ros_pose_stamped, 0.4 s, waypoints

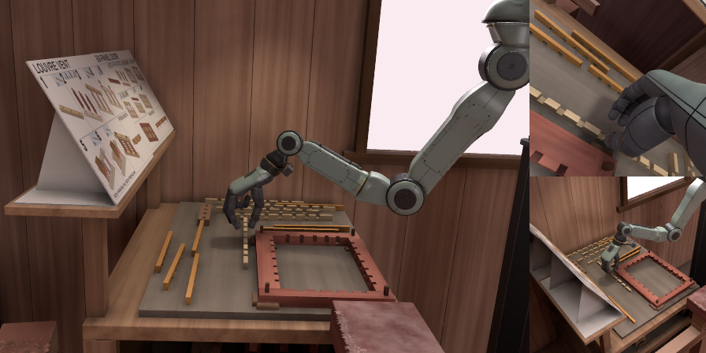R 704 -136 83, -2 1 -100, 100 -3 -2, 20, tips 20 36 149, 31 76 150, 8 76 150, -13 48 79. Base. Camera 764 1267 592, -8 -96 -26, -100 7 5
pose: {position: {x: 0.7040, y: -0.1357, z: 0.0827}, orientation: {x: -0.717, y: -0.697, z: 0.004, w: 0.008}}
gripper: {position: 0.0204}
thumb: {thumb_x: 0.0197, thumb_y: 0.0364, thumb_z: 0.1489}
index: {index_x: 0.0308, index_y: 0.0757, index_z: 0.1500}
middle: {middle_x: 0.0082, middle_y: 0.0762, middle_z: 0.1501}
ring: {ring_x: -0.0134, ring_y: 0.0480, ring_z: 0.0794}
base: {forward: 0.0000, left: 0.0000, turn_left: 0.000}

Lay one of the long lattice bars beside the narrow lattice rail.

pose: {position: {x: 0.6973, y: -0.1998, z: 0.0723}, orientation: {x: -0.716, y: -0.697, z: 0.029, w: 0.029}}
gripper: {position: 0.0205}
thumb: {thumb_x: 0.0195, thumb_y: 0.0366, thumb_z: 0.1488}
index: {index_x: 0.0309, index_y: 0.0756, index_z: 0.1505}
middle: {middle_x: 0.0082, middle_y: 0.0769, middle_z: 0.1501}
ring: {ring_x: -0.0134, ring_y: 0.0480, ring_z: 0.0787}
base: {forward: 0.0001, left: 0.0000, turn_left: 0.000}
